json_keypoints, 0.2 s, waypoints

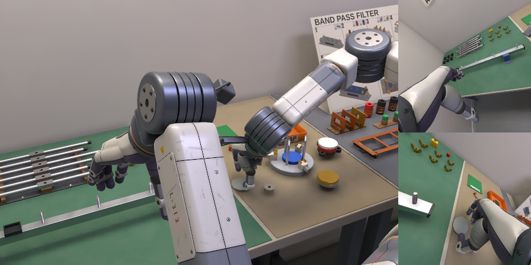R 540 69 20, 0 0 -100, 82 -57 0, 33, tips 15 14 109, 15 80 110, 6 44 74, -10 40 66, -22 39 59. L 438 446 242, 0 0 -100, -100 0 0, 96, tips 15 12 123, 21 -106 124, 4 -106 125, -13 -107 122, -28 -104 102. Base. Camera -7 771 665, 61 -62 -50, -72 -70 -1
{"right": {"points": [539.6, 69.5, 140.0, 518.2, 84.4, 19.9, 561.8, 54.1, 20.1], "thumb": [15.1, 13.9, 109.3], "index": [15.5, 80.2, 110.0], "middle": [6.4, 43.7, 74.1], "ring": [-9.9, 40.1, 66.1], "little": [-21.7, 39.0, 59.1]}, "left": {"points": [437.9, 445.7, 361.5, 379.9, 445.7, 241.5, 495.9, 445.7, 241.6], "thumb": [15.0, 12.0, 123.1], "index": [21.1, -105.7, 124.2], "middle": [4.0, -106.2, 125.3], "ring": [-12.5, -106.9, 121.5], "little": [-28.1, -104.4, 102.2]}, "base": [0.0, 0.0, 0.000]}

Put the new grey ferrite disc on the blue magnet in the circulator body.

{"right": {"points": [539.6, 69.6, 135.0, 518.2, 84.5, 14.9, 561.7, 54.1, 15.1], "thumb": [15.0, 13.8, 109.2], "index": [15.5, 80.5, 110.0], "middle": [6.4, 43.8, 74.2], "ring": [-9.9, 40.1, 66.2], "little": [-21.3, 39.4, 59.2]}, "left": {"points": [438.2, 445.6, 361.4, 380.2, 445.6, 241.4, 496.2, 445.6, 241.4]}, "base": [-0.1, -0.1, 0.000]}
